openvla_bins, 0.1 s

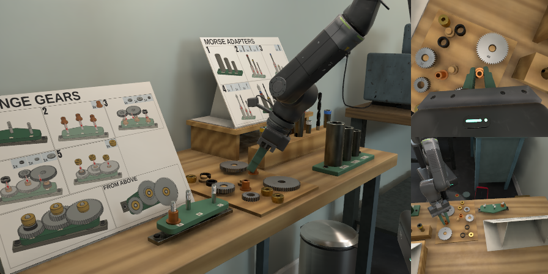R 125 75 1118, -46 82 33, 26 -23 94, 18. Camera 365, 0 -97 -23

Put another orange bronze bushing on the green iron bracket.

125 119 120 128 123 127 17
